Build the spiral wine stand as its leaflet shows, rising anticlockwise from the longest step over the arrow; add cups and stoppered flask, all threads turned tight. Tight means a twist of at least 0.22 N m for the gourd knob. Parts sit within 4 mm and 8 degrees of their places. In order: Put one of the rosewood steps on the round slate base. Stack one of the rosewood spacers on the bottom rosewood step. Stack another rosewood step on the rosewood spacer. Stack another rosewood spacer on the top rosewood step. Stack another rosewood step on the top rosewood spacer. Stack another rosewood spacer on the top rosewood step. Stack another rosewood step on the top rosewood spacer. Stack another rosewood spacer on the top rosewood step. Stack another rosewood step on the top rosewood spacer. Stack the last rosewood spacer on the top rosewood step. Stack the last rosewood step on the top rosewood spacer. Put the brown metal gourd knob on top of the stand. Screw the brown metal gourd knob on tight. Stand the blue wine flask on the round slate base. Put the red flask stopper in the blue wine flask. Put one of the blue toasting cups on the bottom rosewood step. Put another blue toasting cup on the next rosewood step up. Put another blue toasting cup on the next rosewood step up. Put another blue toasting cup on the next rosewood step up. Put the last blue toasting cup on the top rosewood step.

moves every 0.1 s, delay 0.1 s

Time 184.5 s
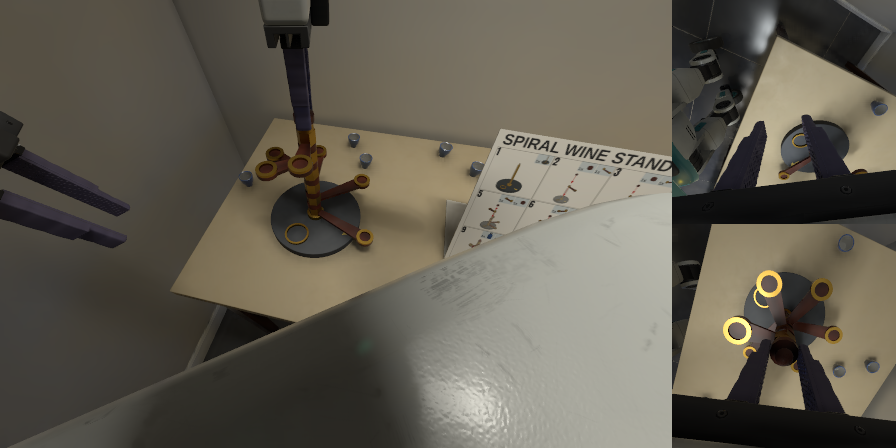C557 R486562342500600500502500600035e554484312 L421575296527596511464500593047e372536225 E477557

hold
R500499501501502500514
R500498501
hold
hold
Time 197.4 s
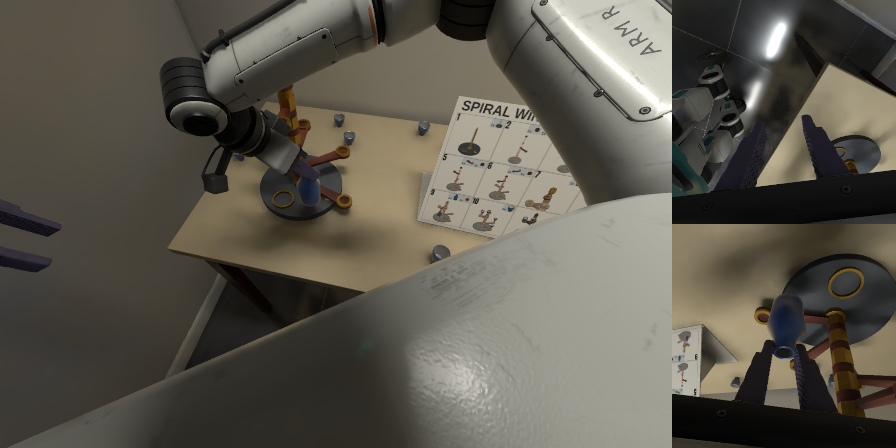C557 R480596343535584543422501562027e525516320 L400575287528596511464500593047e370536210 E477557

R457519512501493501500
R467517515501494501500
R479514517501495501500
R494510519
R505506519500499500500e505503503
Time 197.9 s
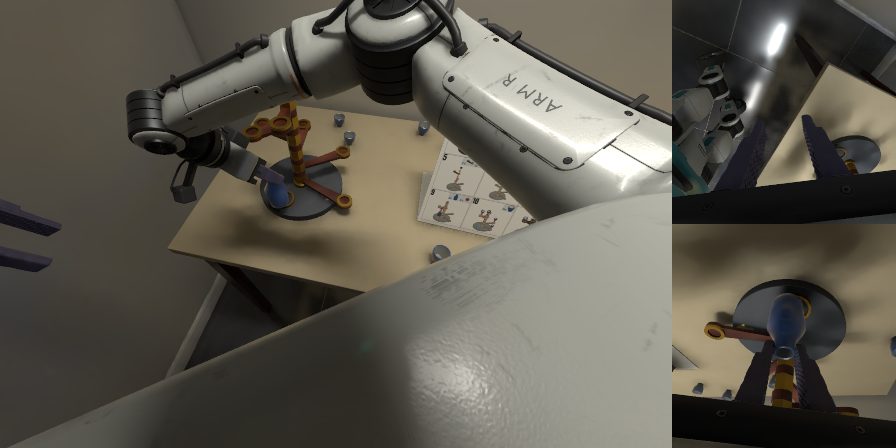C557 R462606351530584546416500554027e514526315 L400575287527596511464500593047e370536210 E477557

R506502512e504498502
R502500504
R500499500
hold
R501501500
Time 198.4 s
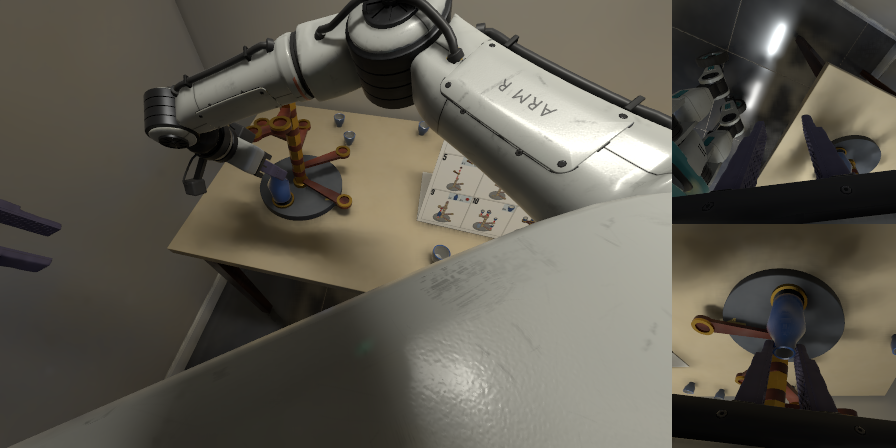C557 R464606354530584546416500554027e515525316 L400575287527596511464500593047e370536210 E477557

R500504501
R500508501
R500509501
R500507500
R500505500
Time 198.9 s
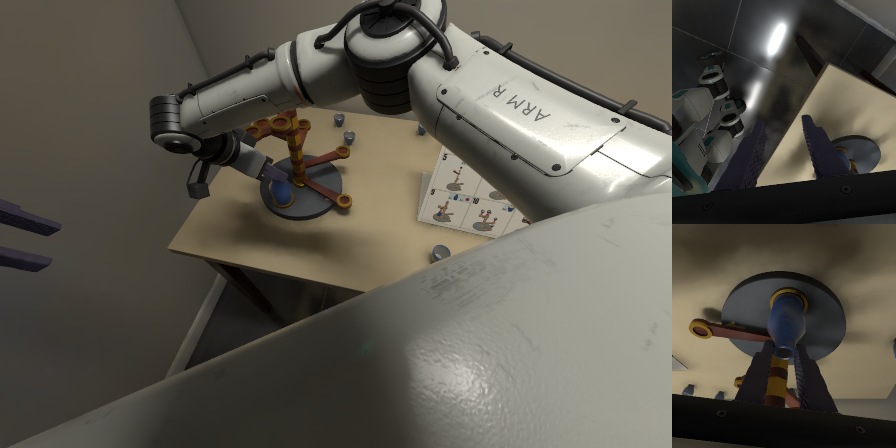C557 R464610355530584546416500554027e514528315 L400575287527596511464500593047e370536210 E477557

R500504500500500500514
hold
hold
hold
hold
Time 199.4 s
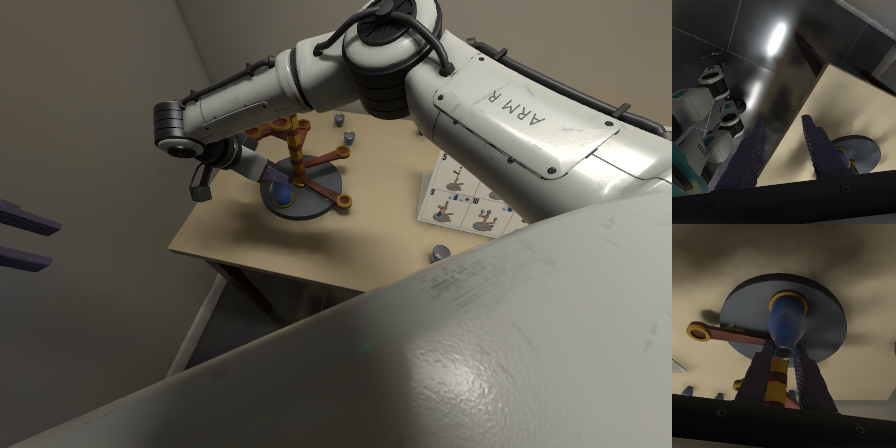C557 R464611355530584546416500554040e514528315 L400575287527596511464500593047e370536210 E477557

hold
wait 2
R497498494
R494495488
R497494486
R503494487500501500500
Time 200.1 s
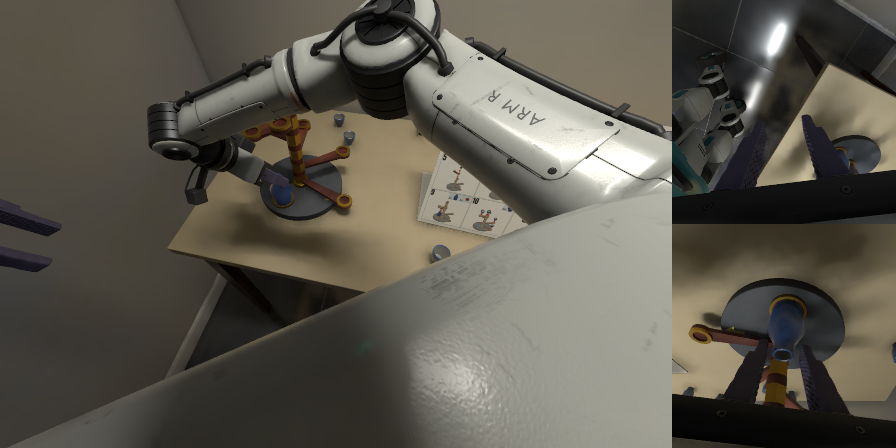C557 R463610351530584546416500554041e513527315 L400575287527596511464500593047e370536210 E477557

R508494488
R512494490500502500500
R516495490500502500500
R520495490500502500500e514488507
R527494490500503500500e518486508
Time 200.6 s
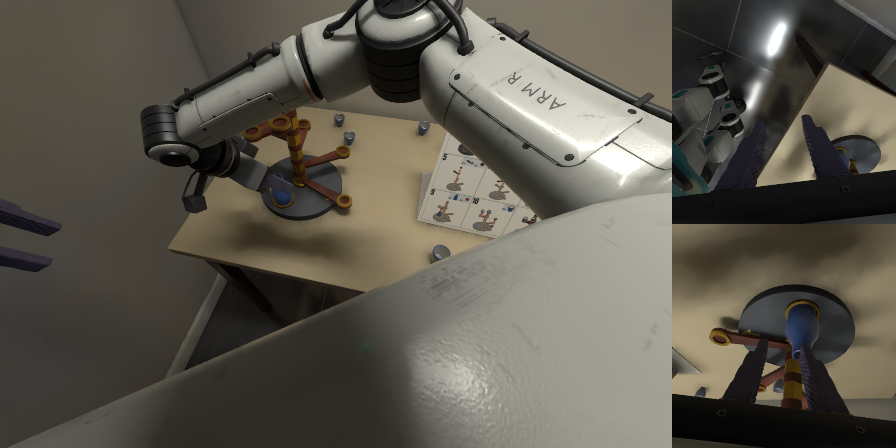C557 R469607345530584546417500556041e519522318 L401575287528596511464500593047e370536210 E477557

R535494488500504500500e525486510
R544493487499505499500
R550492487499505499500
R552492488499505500500
R552492488500506500500e540487507
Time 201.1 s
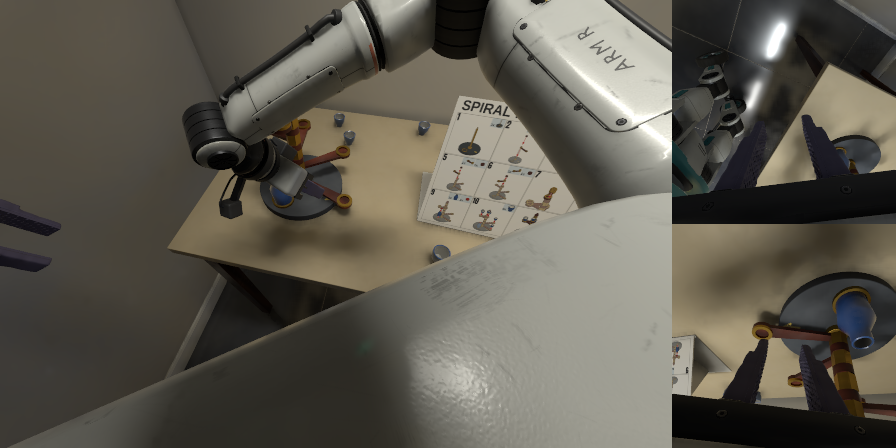C557 R494602338533584543422499562041e539515324 L400574287528595511464500593047e370536210 E477557

R553493488500506499500e539487504
R553494488499506499500
R553495488499507499500
R554496488500509499500
R554499488500510499500
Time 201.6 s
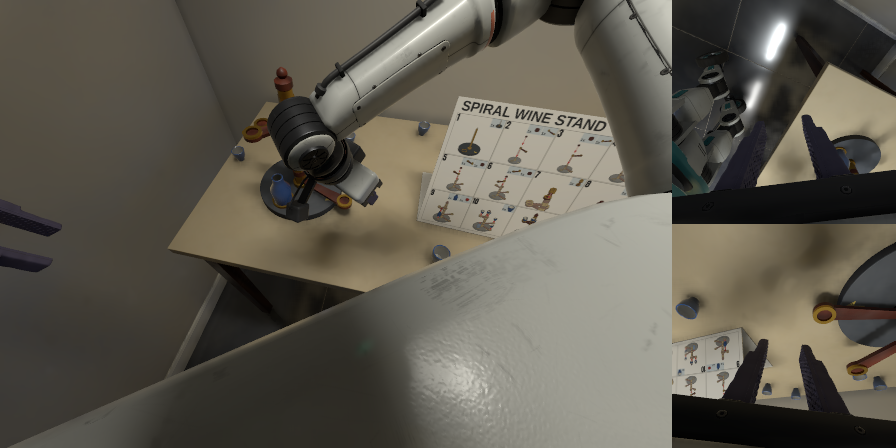C557 R524599331538584539430499572041e563510326 L400575287528596511464500593047e370536210 E477557

R554500488499511499500e543499493
R555502487499512499500e544501490
R554504487500513499500e545505488
R553506487500514499500e546509485
R553507486500515499500e548514481
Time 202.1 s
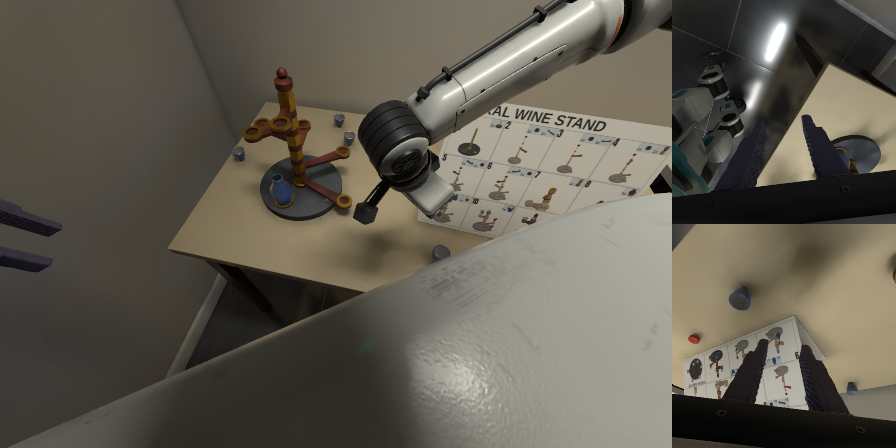C557 R550601325545584530446499584041e589512320 L400575287528595511464500593047e370536210 E477557

R553509486500516499500e552525476
R552511487500517499500e552530470
R552512486499518499500e551533462
R551512486499518499500e549536455
R551512486500518499500e542531450
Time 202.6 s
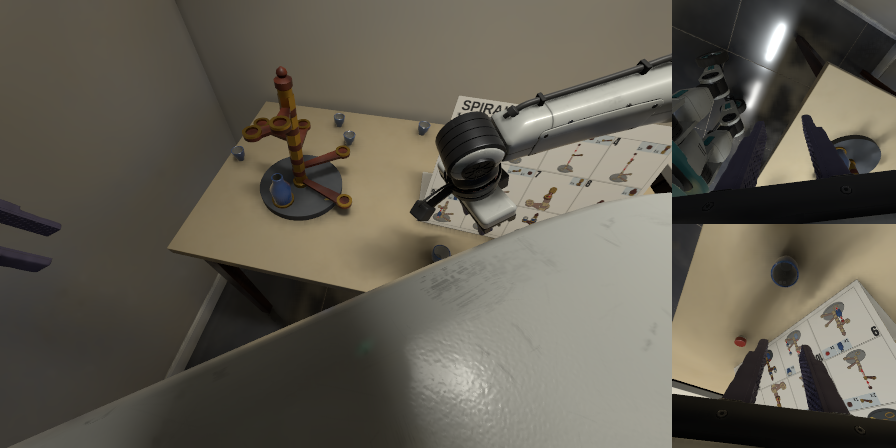C557 R579606318552584513475500597041e618529300 L400575287528595511464500593047e370536210 E477557

R552513486501518499500e534523447
R551513487501518499500e528517447
R550514486500517499500e520509453
R547517488500516499500e513502462
R541518490500514499500
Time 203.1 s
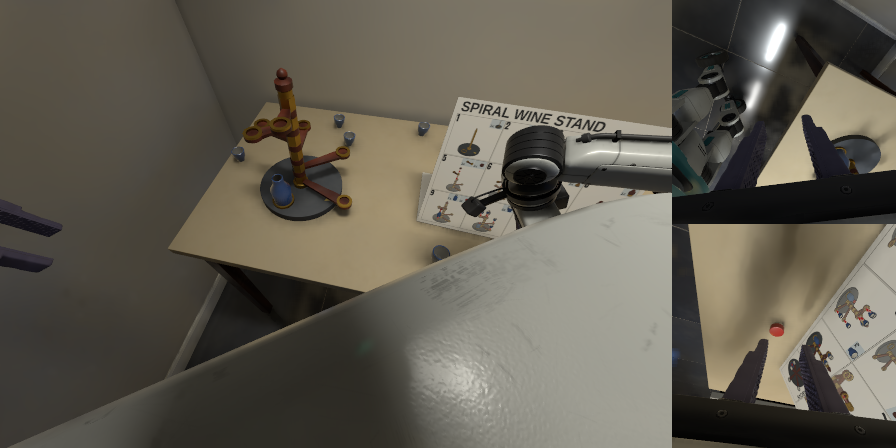C557 R608614310554584494509500600041e632537273 L400575287527596511464500593047e370536210 E477557

R526517494501509500500
R512516497501504500500
R504510499
hold
R500500500500500500500
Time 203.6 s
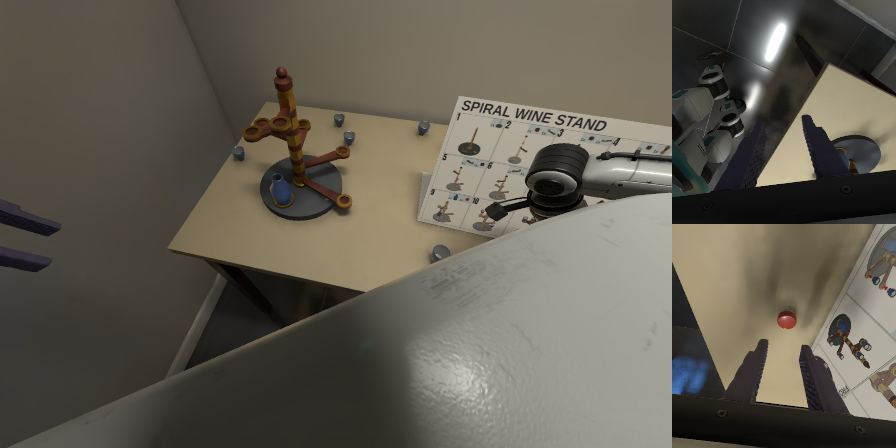C557 R618621307553584488521500598041e633536269 L400575287527596511464500593047e370536210 E477557

R500500500
R500501501
R500508501
R500515500
R500517500
R500517500
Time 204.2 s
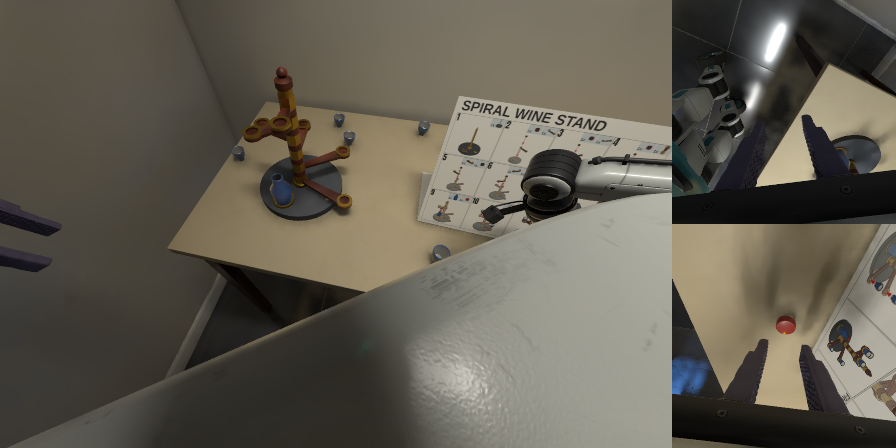C557 R618626308554584488521500598041e633536272 L400575287527596511464500593047e370536210 E477557

R500515500
R500511500
R500506500
hold
hold
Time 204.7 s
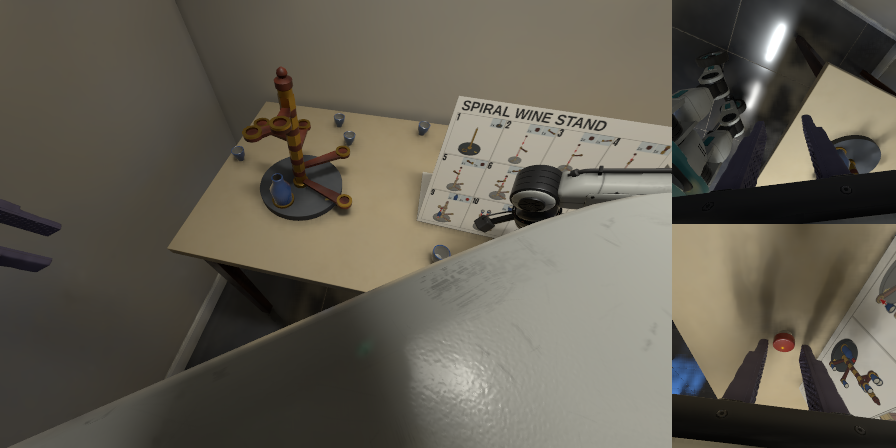C557 R618632308553584488521500598041e632536275 L400575287527596511464500593047e370536210 E477557

R500499500500500500497
R500500500
hold
R500501500500500500497
hold
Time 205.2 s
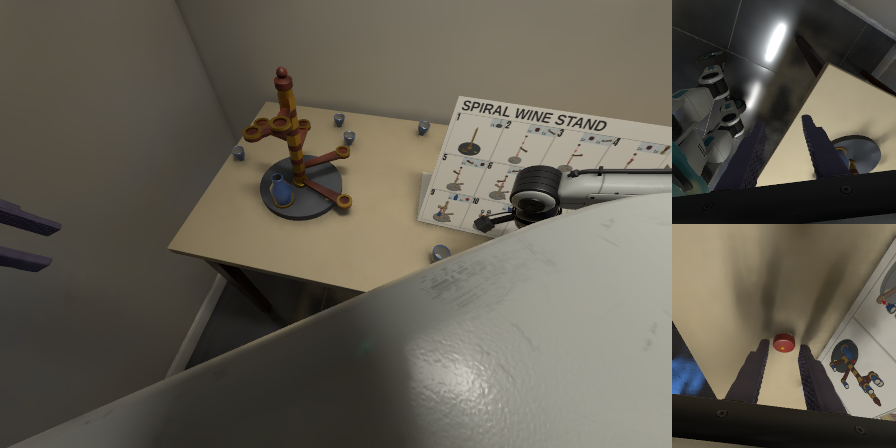C557 R618632308553584488521500598035e632536275 L400575287527596511464500593047e370536210 E477557

R500500500500500500497
hold
R500500500500500500497
hold
R500500500500500500497
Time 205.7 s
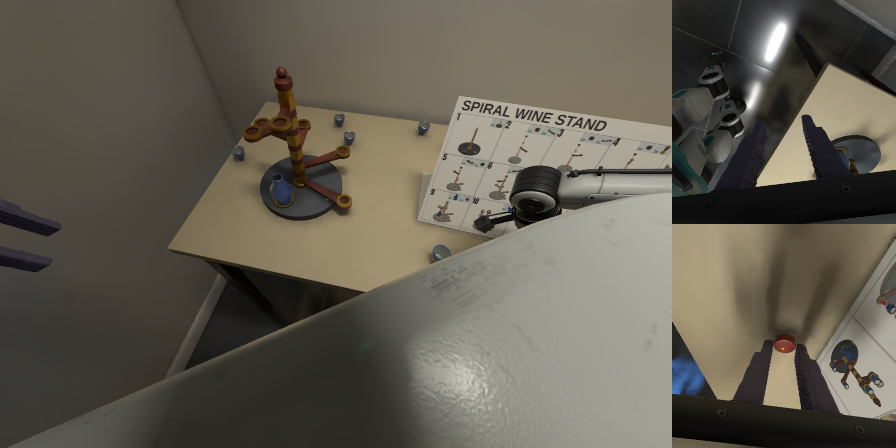C557 R618632308553584488521500598029e632536275 L400575287527596511464500593047e370536210 E477557

hold
R500500500500500500497
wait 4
R497490501500499500500
R492480502500498500500
R479478506500494500500
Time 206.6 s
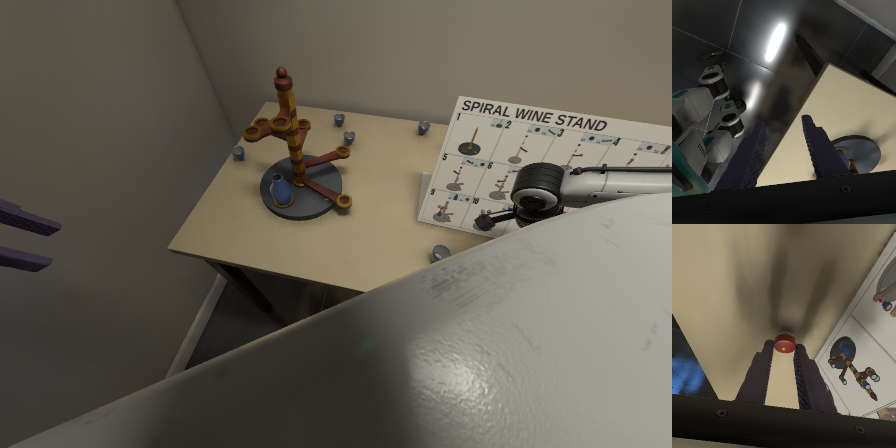C557 R616628308554584489520500598026e632536274 L400575287527596511464500593047e370536210 E477557

R466480509500490500500
R457483512500487500500
R453486513499486500500
R451489514499486499500
R450490514500486500500
